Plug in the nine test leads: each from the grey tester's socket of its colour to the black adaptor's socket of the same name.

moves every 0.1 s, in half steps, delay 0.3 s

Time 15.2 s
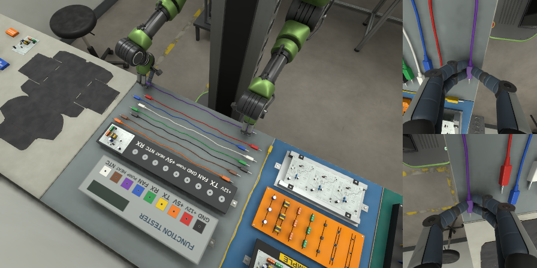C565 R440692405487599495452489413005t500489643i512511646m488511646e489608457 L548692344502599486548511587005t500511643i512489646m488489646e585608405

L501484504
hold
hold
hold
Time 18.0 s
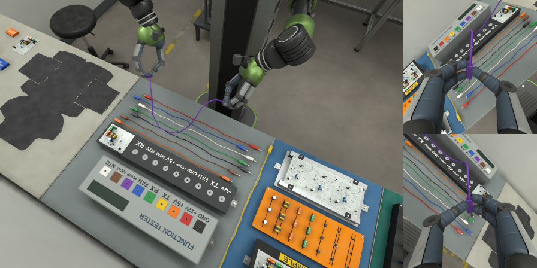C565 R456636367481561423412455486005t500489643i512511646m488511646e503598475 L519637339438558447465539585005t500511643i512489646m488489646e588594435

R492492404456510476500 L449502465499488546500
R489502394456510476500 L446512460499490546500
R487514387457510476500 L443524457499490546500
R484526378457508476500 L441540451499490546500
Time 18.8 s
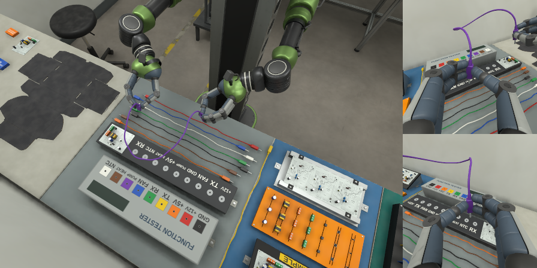C565 R453636332482522404403482514005t500489643i512511646m488511646e488607462 L501639327425521437439515578005t500511643i512489646m488489646e588601423

R483576409484510492500 L458600464500492517500
R487580423489510494500 L465604468502490513500
R487578440493510495500 L471604475502490507500
R490572456497508497500t500529482i500472484 L479596480503490503500
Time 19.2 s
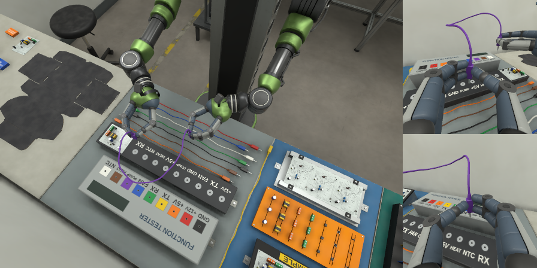C565 R449646314478510403403491521005t500489643i512511646m488511646e478611446 L492654319425509434434505575005t500511643i512489646m488489646e585607408

R494562470499508497500 L486584486502492501500
R496548482t500524486i500476487m500478488 L493566491503494499500
R497534490501504498500t500520490i500480490m500482491 L495546496
hold
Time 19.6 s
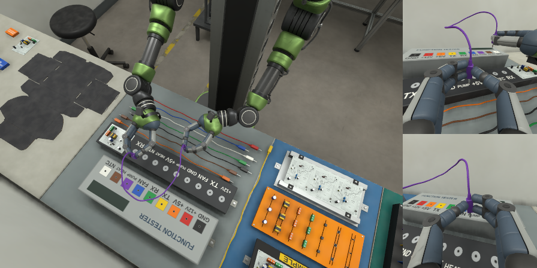C565 R447659305473507404404494527005t500489643i512511646m488511646e472612434 L488670315429507430430502571005t500511643i512489646m488489646e579611395

L499510502501498498500
R501500503
hold
hold
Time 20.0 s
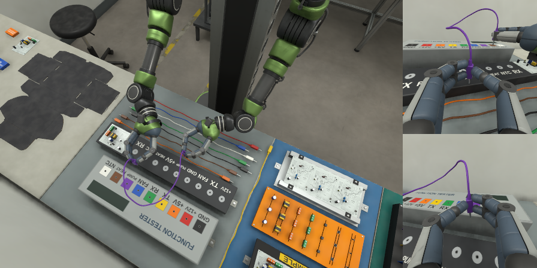C565 R447663303471508405404495528005t500489643i512511646m488511646e471612430 L487676314430508429429502570005t500511643i512489646m488489646e576611391

hold
hold
hold
L501498503
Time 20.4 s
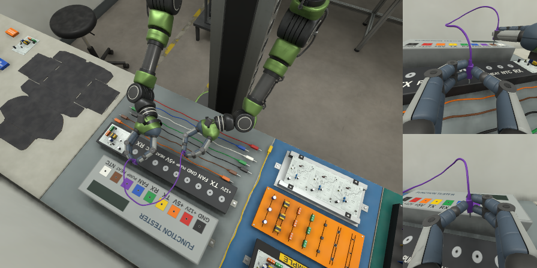C565 R447663304471508405404495528005t500489643i512511646m488511646e471612430 L487676314431508428428502570005t500511643i512489646m488489646e576611391

R503496503
hold
hold
hold
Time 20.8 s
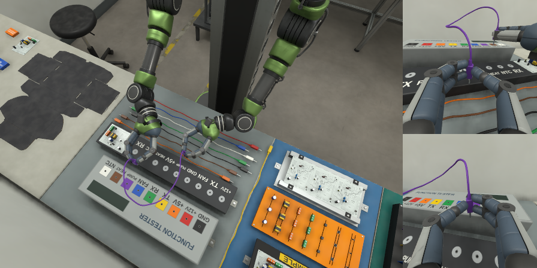C565 R447663304471508405404495528005t500489643i512511646m488511646e471612431 L487676314431508428428502570005t500511643i512489646m488489646e576611391

hold
B504500500
B515500500
B529500500
R496504492 B537500500
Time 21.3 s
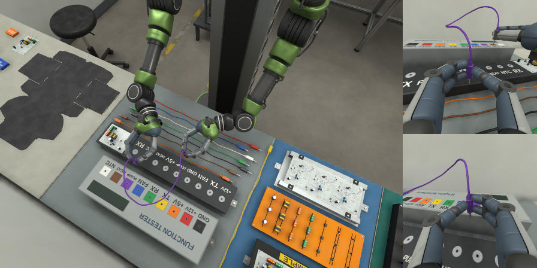C565 R447663304471508405404495528005t500489643i512511646m488511646e471612430 L487676314431508428428502570005t500511643i512489646m488489646e576611391

B536500501
B527500501
B512500500
hold
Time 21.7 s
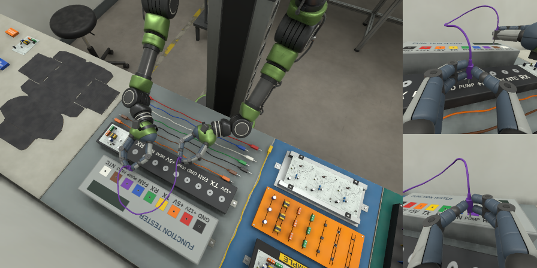C565 R441662293471508405404495528005t500489643i512511646m488511646e464612418 L481676303431508428428502570005t500511643i512489646m488489646e569611378

hold
R505494510
hold
hold
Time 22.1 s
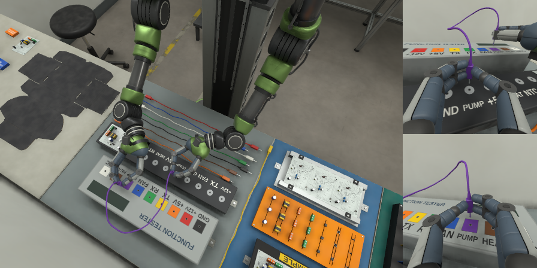C565 R439663288471508405404495528005t500489643i512511646m488511646e463612417 L479676298431509428428502570005t500511643i512489646m488489646e569611377

hold
hold
hold
hold
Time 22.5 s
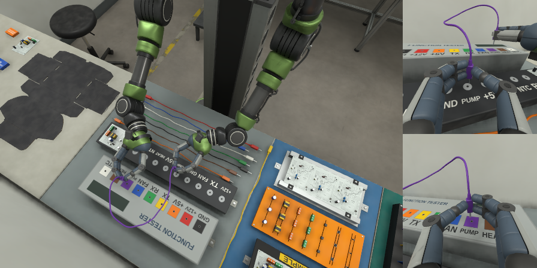C565 R439663288471508405404495528005t500489643i512511646m488511646e463612415 L479676299431508428428502570005t500511643i512489646m488489646e568611376

hold
hold
hold
R500500500 L500500500
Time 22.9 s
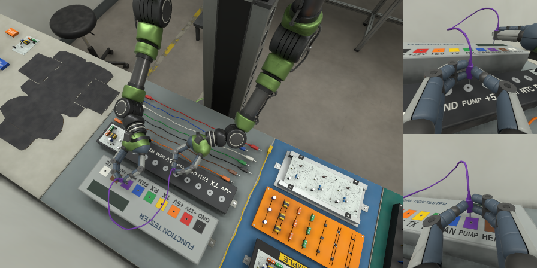C565 R439663289471508405404495528005t500489643i512511646m488511646e463612416 L479676299431508428428502570005t500511643i512489646m488489646e568611376

hold
hold
hold
hold
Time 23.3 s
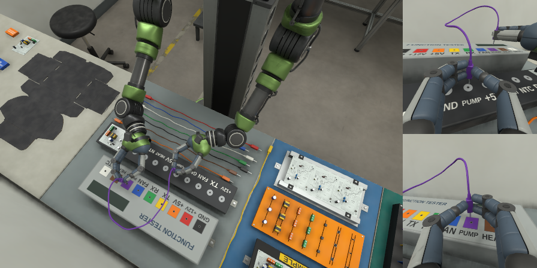C565 R439663288471508405404495528005t500489643i512511646m488511646e463612415 L479676298431509428428502570005t500511643i512489646m488489646e568611376

hold
hold
R499506502 L500506500
R499512504501502498500i500479489m500482492 L500512500
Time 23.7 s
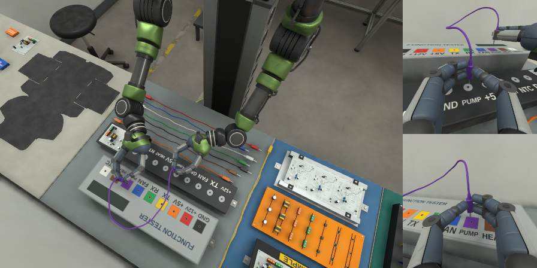C565 R439663289471508405404495528005t500489643i512511646m488511646e463612416 L479676299431508428428502570005t500511643i512489646m488489646e568611376

R501516504 L500514500
R501516504 L500514500
R501514503 L500514500
R501516503 L500514500
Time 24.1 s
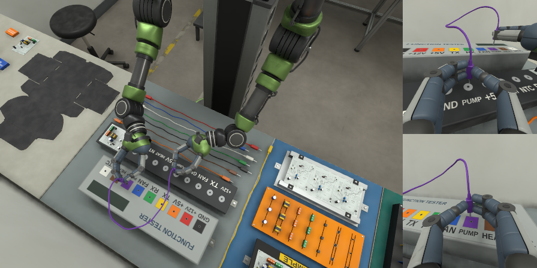C565 R439664289471508405404496529005t500489643i512511646m488511646e463612415 L479677299431508428428502570005t500511643i512489646m488489646e567611375

R499518502 L502518501
R499522502 L502522501
R499526502 L499526502
R501528503 L499530502502500501500
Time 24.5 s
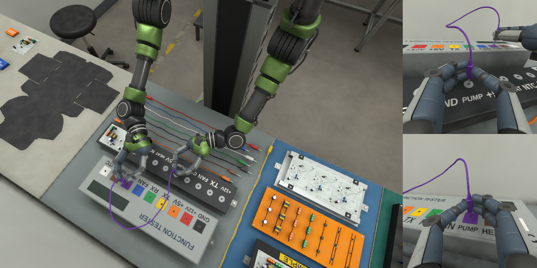C565 R439667289471509405404496529005t500489643i512511646m488511646e462612413 L479680298431508428428502570005t500511643i512489646m488489646e565612373

R501532503t500523487i500476487m500479489 L499532502
R502528501t500526485i500474485m500476487 L501530503
R501528503t500529482i500472483m500473485 L501528503
Rt500530481i500473485 L500520500
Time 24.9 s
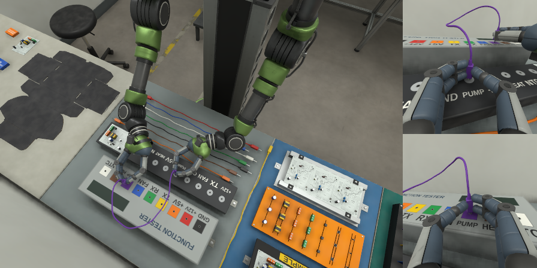C565 R439670289471508405404496529005t500489643i512511646m488511646e461611409 L479683298431507428428502570005t500510643i512488646m488489646e562612369

hold
hold
hold
hold
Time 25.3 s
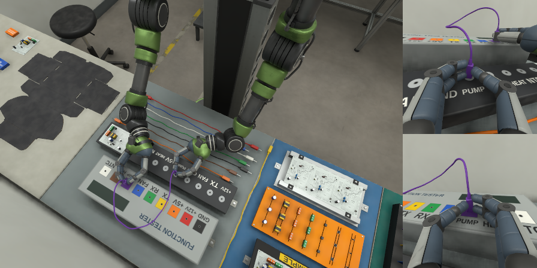C565 R439672288471507405404496529005t500489643i512511646m488511646e460611407 L479684298430506428428502570005t500510643i512488646m488489646e561612367

R501514503t500516492i500486494m500486494 Lt500484492i500515494m500515494
R501512503t500499500i500499500m500499500 L500514500t500501500i500501500m500501500
R501510503t500499500i500501500m500501500 L500512500t500501500i500499500m500499500
R501506503t500497500i500502500m500502500 L500508500t500502500i500498500m500498500
R502498505t500498500m500502500 L503500503t500503500i500497500m500497500
R504494512i500501500m500502500 L508496507t500502500m500497500
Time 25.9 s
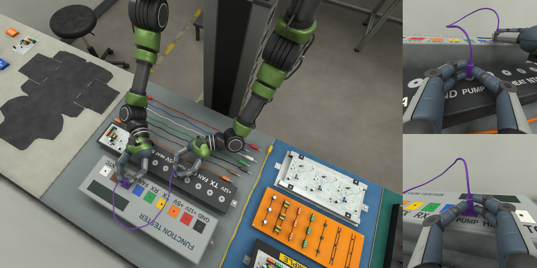C565 R439672289471508405404496529008t500488643i512513647m488512647e460611408 L479685299431507428428502570008t500512643i512487647m488488647e561612367

R508490524 L517492517i500499499m500497500
R513486541t500501500 L529488532t500499500m500497500
R521476567i500500499m500501499 L551478554
R528468588t500499501i500502500m500503500 L564470570498500499500t500499500i500498500m500497500
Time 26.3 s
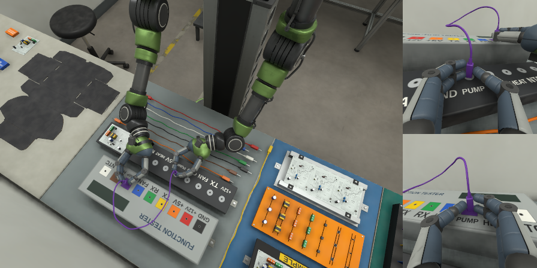C565 R439672289471509405404496529012t500486643i512515647m488514647e461611411 L479684299431508428428502570013t500515643i512484647m488486647e563612370

R527470590501496504500t500497502i500503500 L560468564496504492500t500502501m500498500
R523474578505492510500t500496502 L544474550495510485500t500504502
R517480565507488515500t500496501 L532478535493514478500t500504502
R513484560511486517500t500497501 L529482527493516472500t500503501
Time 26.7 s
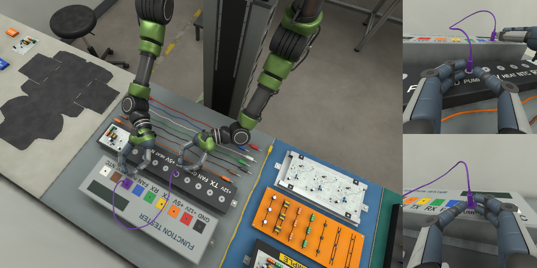C565 R442668300471509405404496529013t500486643i512515646m488516646e467612426 L487681307431509429428502570013t500514643i512484646m488483647e572610383

R512488562514486520500 L531484526492516469500
R513488564516488521500 L533484527493516466500t500502500
R512490568519490519500 L537484528492514463500
R511490570519490519500 L539484527493514461500
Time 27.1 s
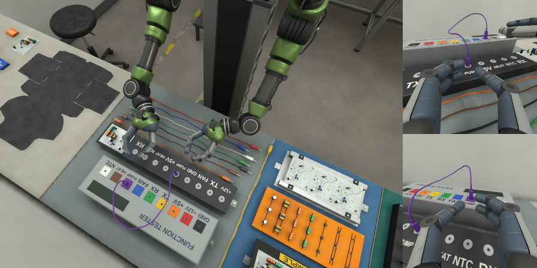C565 R445665311476512404403487522019t500482645i512518647m488517647e472610437 L493677313427515434435513575018t500518645i512483646m488482647e575607394

R509492571522490521500 L543486524493514459500
R508494573524490521500 L543486522494514457500
R508494573526490522500 L545488518495514456500
R506496572528490523500 L547488517495514454500
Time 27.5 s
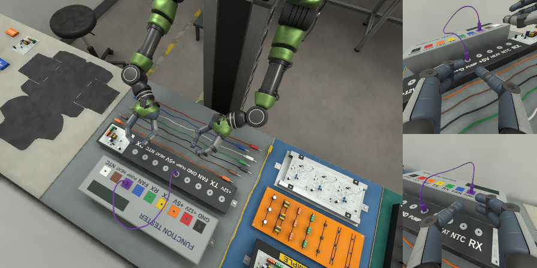C565 R447663322481519404404474514019t500481645i512518647m488517647e479607446 L498675318426528439446529579020t500519645i512483646m488482647e576604404

R504498572531490521500 L549490517496514452500
R504502572532490522500 L552490516496514452500
R502504571535490521500 L552492514498516453500
R502506571537490522500 L554492511500516453500
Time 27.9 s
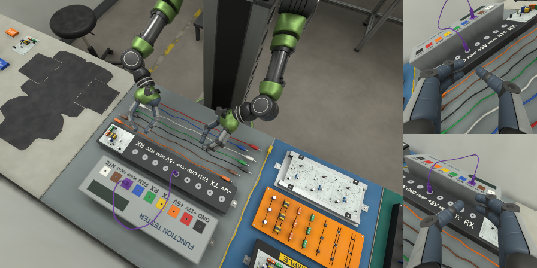C565 R449663334484531406408461503019t500481645i512518647m488517647e487603453 L506673321430544444462543582020t500519645i512483646m488482647e576600411

R500506572539490522500 L556494509502516454500
R498508571539490522500 L559494508502516454500
R495510573541488521500 L561496509503516455500
R495514573542486519500 L563498508505516455500
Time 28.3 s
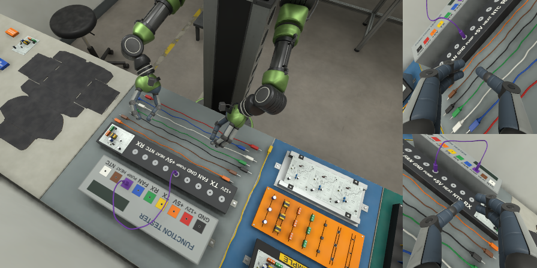C565 R449664346484547413414451489019t500481645i512518647m488517647e494600457 L515672324439561450483552584020t500519645i512483646m488482647e576598414

R494516572543486517500 L564502506507516456500
R494520572543484517500 L564504504507516458500
R492522571545484516500 L563506501510514459500
R490524571546482514500 L563508501512514460500
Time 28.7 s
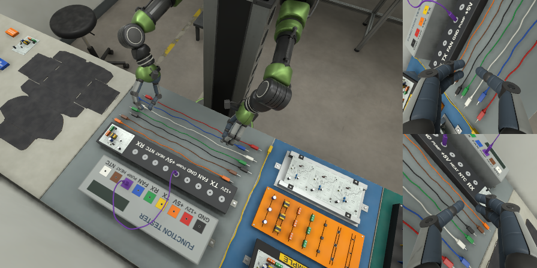C565 R449666359484564425422445471019t500481645i512518647m488517647e497597460 L525672326452576456504552586020t500519645i512483646m488482647e576598414

R487526567545482510500 L561512501513514462500
R486530563544482507500 L559518500513514464500
R486534559545480505500 L556522499514514467500
R488536553545480505500 L553524500516512467500
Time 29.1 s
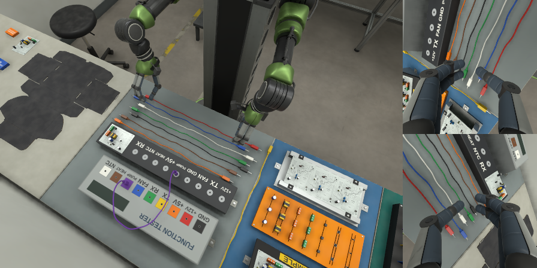C565 R448670371484579441430449450019t500481645i512518647m488517647e496597460 L536674326468588464523544587020t500519645i512483646m488482647e575600411

R486538546545478503500 L547528498516512472500
R488540540544478503500 L543532498518512474500
R487540529540478500500 L535534498518512479500
R490536522536480500500 L527534497517510483500
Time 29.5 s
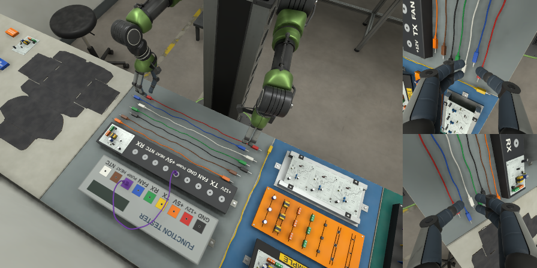C565 R445676381487591461439462431019t500481645i512518647m488517647e492600457 L546677326483595474537531588020t500519645i512483646m488482647e573603406

R493530514530484500500 L518528498513508488500
R495524509522486499500 L511524498510506491500
R497514503513492498500
R499508502
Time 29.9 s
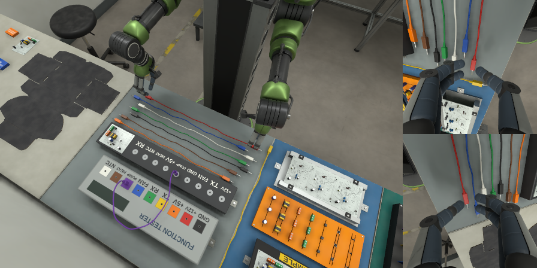C565 R444682387490598481448478417019t500481645i512518647m488517647e485604452 L552683326492598484545518587020t500519645i512483646m488482647e571606400

L502502501
hold
hold
hold
